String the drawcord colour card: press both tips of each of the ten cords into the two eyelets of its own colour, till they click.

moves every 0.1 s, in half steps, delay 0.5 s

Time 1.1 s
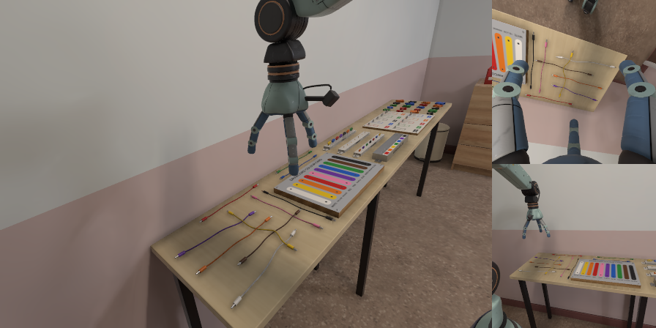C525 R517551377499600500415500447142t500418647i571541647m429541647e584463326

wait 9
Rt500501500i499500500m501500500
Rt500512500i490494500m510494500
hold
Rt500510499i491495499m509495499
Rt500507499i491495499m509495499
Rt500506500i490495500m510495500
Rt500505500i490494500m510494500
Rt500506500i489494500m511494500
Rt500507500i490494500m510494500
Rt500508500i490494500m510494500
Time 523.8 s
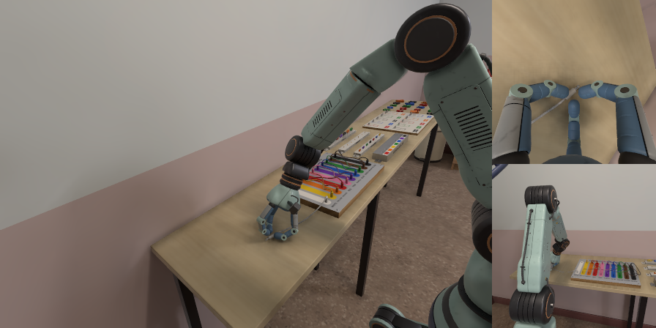C525 R505620389457585470415473546018t500483632i514508632m486508632e581503372

hold
R499504502t500505500i496497500m504497500
Rt500505500i495498500m505497500
Rt500505500i495498500
Rt500499500i495498500m500499500
Rt500501498i499499499m502497498
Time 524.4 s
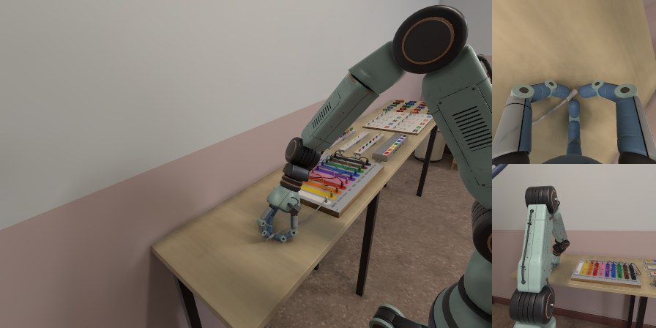C525 R506620389457585470416473546015t500485633i514508633m487508633e580504372

Rt500504497i498498498m505496496
Rt500505497i498498498m506496496
Rt500506496m506495495
Rt500505497m506494495
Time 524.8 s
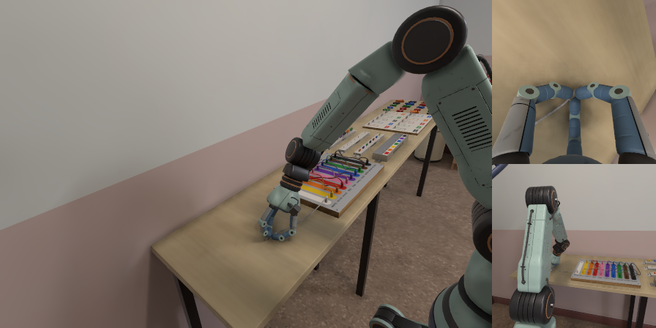C525 R506620389456585470416473546006t500489634i509505633m490507634e580504372

hold
hold
hold
R507488504t500507495i497499499m508491492
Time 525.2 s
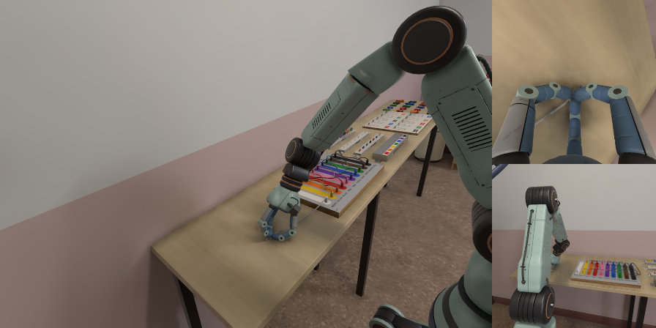C525 R505621389456585470416473546004t500489633i507504631m491507633e580504372

R518474509t500508495i496498499m509491492
R530456520500502493500t500506496i499500501m506492494
R537440531499506483500i500501502
R541432551499508476500t500507495m507491493
R540430570501512469500t500508494i500500501m508491492
R535434585503516463500i499499500m508490491
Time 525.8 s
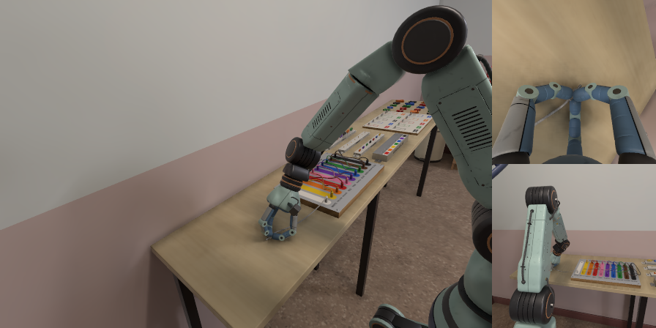C525 R506620390456585470416473546003t500489633i506503630m491507633e581503372

R528440595505516460500m509490490
R526444601507518457500
R529446601508520455500t500509493
R536452598511520454500
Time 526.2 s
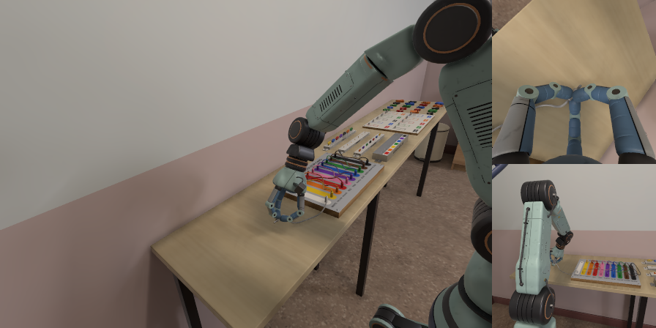C525 R515606399467590471415484550003t500489634i505504630m491507634e588499368

R543456598514520454500
R551464596518522454500i500499501
R559472592520522456500
R569480588519520457500
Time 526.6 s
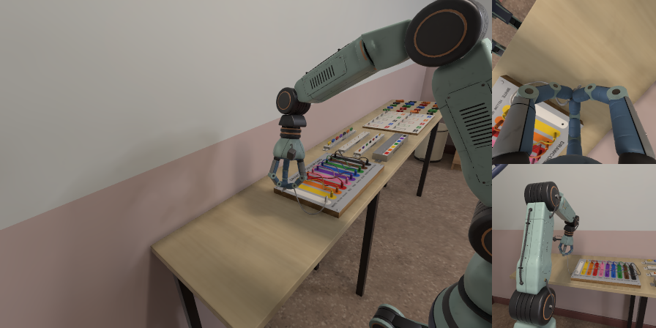C525 R522595416488596477420504560003t500489634i505503630m491507633e585502373

R575486586520518458500
R581492580523516462500
R577500572524516463500
R531524537522514467500i500500502m509489490
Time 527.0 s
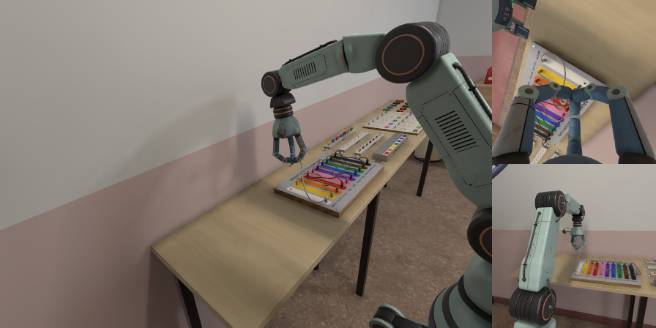C525 R532585437517597485435522573003t500489634i505503630m491507633e578509382

R478550500520512470500
R439562469517508478500
R424564452512504486500t500507494i502500502m506492493
R424560448
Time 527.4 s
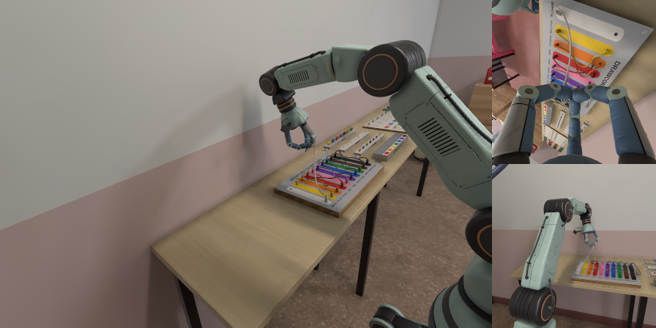C525 R549581456543590494454527584003t500489634i505503630m491507633e575516391

R434556451501500498500
R448554459m507491492
R463548469
R477536480
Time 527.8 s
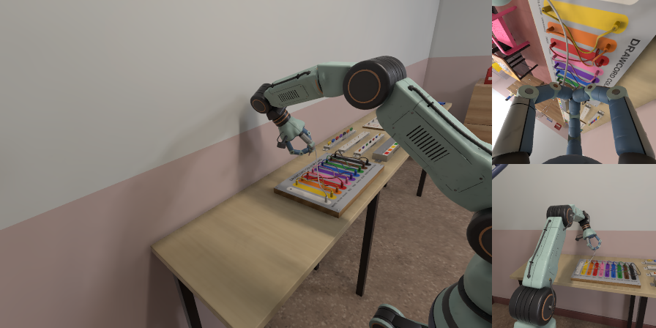C525 R546591456562579502468522592003t500489634i505503630m491507633e564526393

R486526486
R493514493
hold
hold
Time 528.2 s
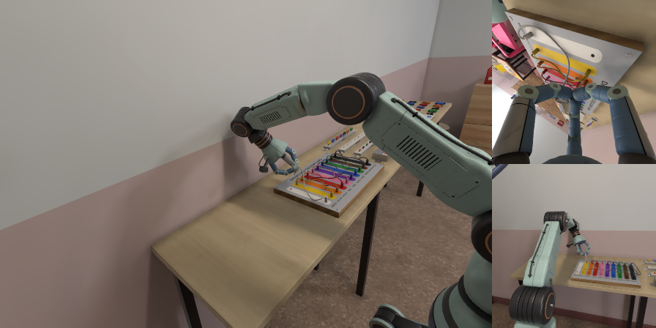C525 R533603447564577503469522593004t500489633i507504632m490507633e557532391

hold
R501510503496500502500
R501520503494500506500
R501520503494500506500
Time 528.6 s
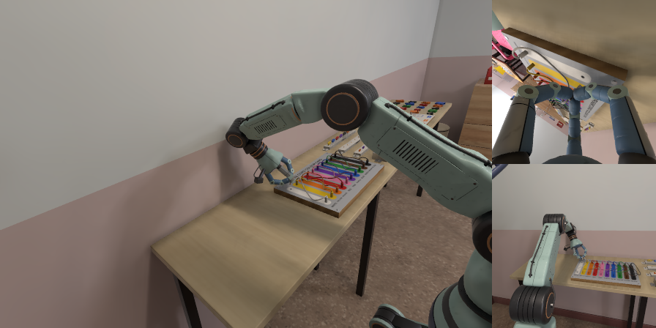C525 R530608444563577503469522592004t500489633i507504632m490507633e555533391

R500514500
hold
R500502500
hold
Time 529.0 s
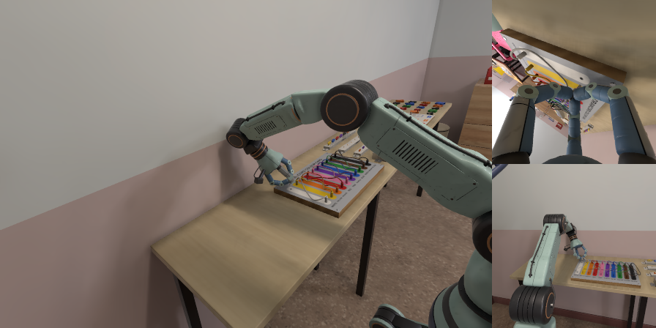C525 R530610445562578502469523592004t500489633i507504632m490507633e555534391

hold
R500498500
R501496498
R505496496
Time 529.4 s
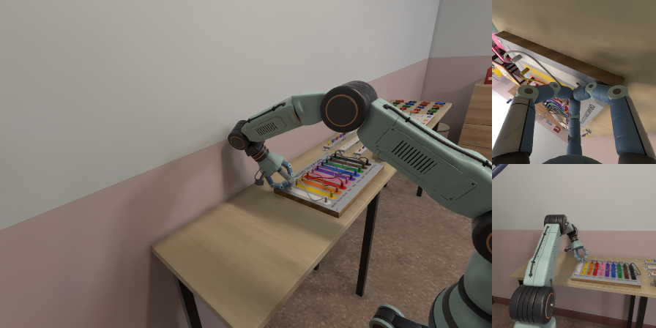C525 R530612445561579500468524592004t500489633i507504632m490507633e556534392

R507498493501500503500
R506500494
R501504498
R499506502
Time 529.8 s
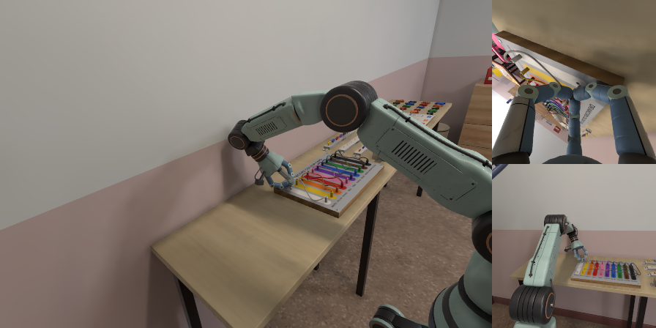C525 R530612445561579500468524592004t500489633i507504632m490507633e556534392

R500506500
hold
hold
hold
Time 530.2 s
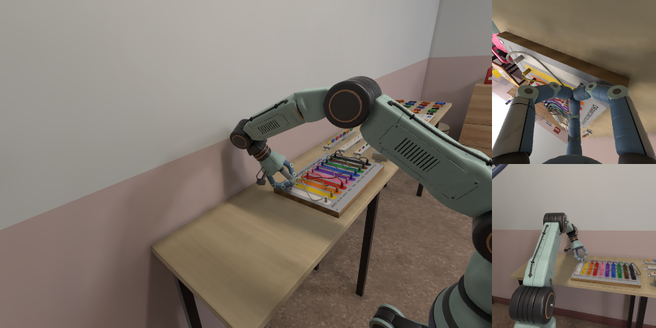C525 R531612444560580500468524592004t500489633i507504632m490507633e557532391

R497500501
R494500501501500503500
R493500500
R493500500i499500500m506492493
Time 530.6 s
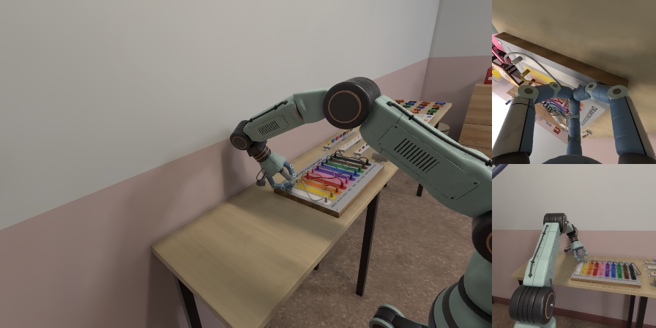C525 R531612444560580500468524592004t500489633i507504632m490506633e557532392

R493502500
Rt500507495i495498495m507493494
R496502499502498504500i494497495m508493493
R498502499502498508500t500508494i496498497m509491492
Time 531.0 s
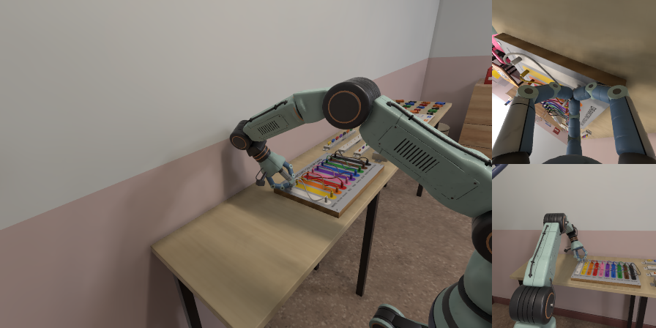C525 R530612444559581500468523592004t500489633i507504632m490506633e557532392

R501502503501500510500
R501502506500500507500t500506496i501500502m507492494
R501502503500500507500t500507495i501500501m508492493
R502504501500500507500t500508494i499499499m508491492
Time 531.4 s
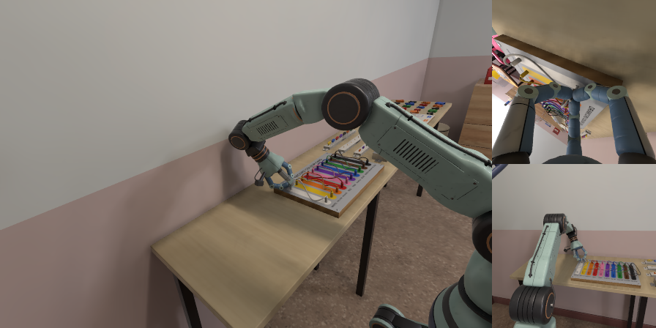C525 R529613444559581501467523592003t500489633i505503630m490506633e556533392

R500504500500500507500t500509494i498498498m509491492
R499504497501498506500
R498504499501498506500
R500502500501500506500i498499499
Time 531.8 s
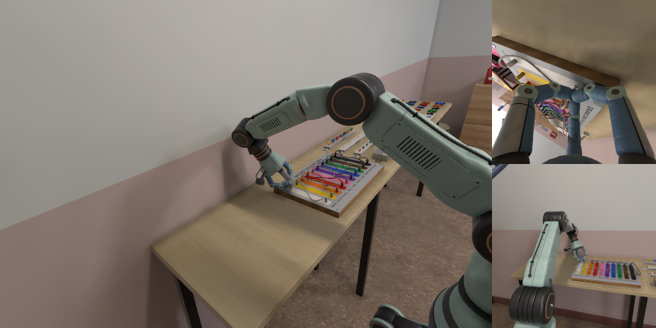C525 R529613444553585502465520592003t500489633i505503630m490506633e559529391

R499502502
hold
hold
hold
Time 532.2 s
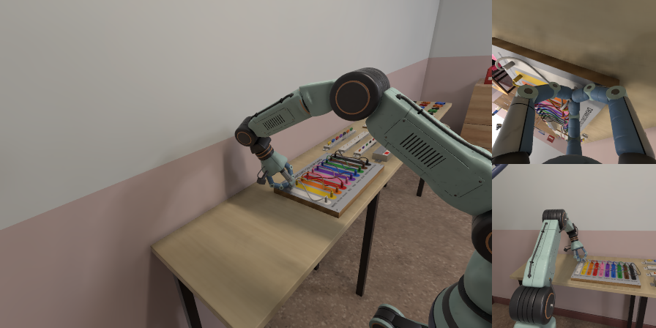C525 R529613444550587503464518591003t500489633i505503630m490506633e560528390

R500500500
hold
hold
hold
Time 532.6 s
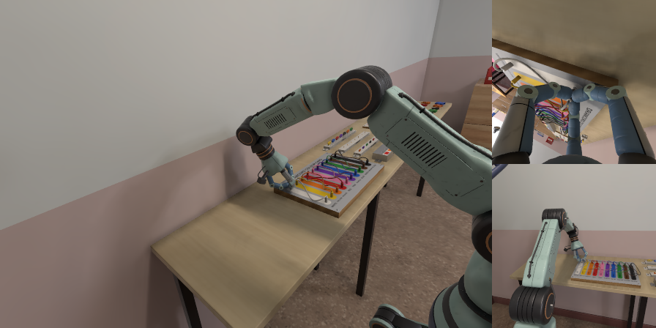C525 R529613444548588503464517592003t500489633i505503630m490506633e561527390

Rt499509493i499499499
hold
hold
hold
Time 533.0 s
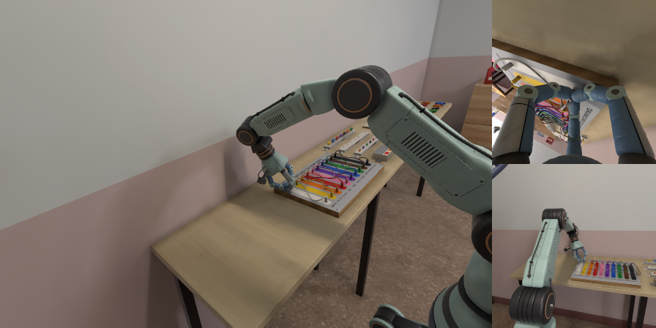C525 R529613444548588503464517592003t500489633i505503630m490506633e561526390

Rt500507495i500499500m507493494
Rt500502499i500499500m502498499
Rt500499500i501501500m499501500
Rt500496500i503502500m497502500
Rt500494499i506504500m495502499
Rt500493499i509505501m493503499
Rt500496500i508505502m496502500
Rm499501500
R500500500501504503500i504502502
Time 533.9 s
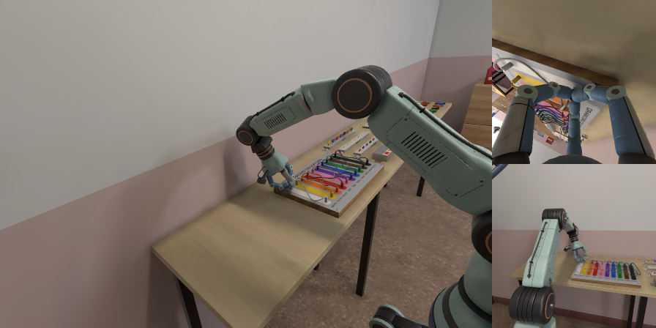C525 R529613444548588503464517592005t500488633i505503630m489507633e561526390

R503500499504520515500t500501500i504502502
R506498502508536527500i504502502
R507494500510544533500i502502502
R506494499510544533500i500500501
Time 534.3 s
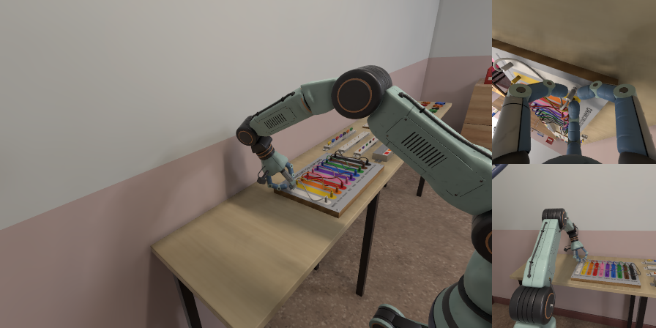C525 R529613444548588503464517592019t500481633i513507631m484510633e561526390

R506494499508542532500i499500500
R507494500508544532500
R507494500510544533500
R506496499509540530500
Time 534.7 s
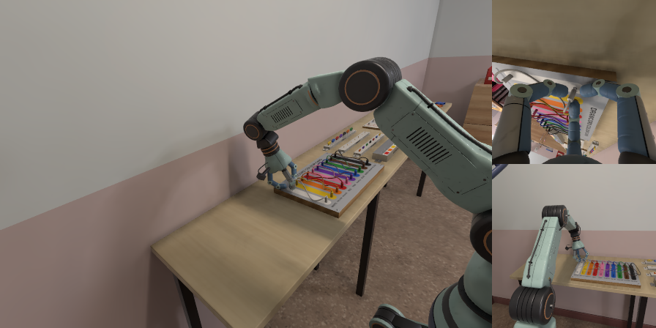C525 R530613444535594499480509598021t500482633i517509633m484510632e565523389

R504498498505524518500
hold
R499500502
hold
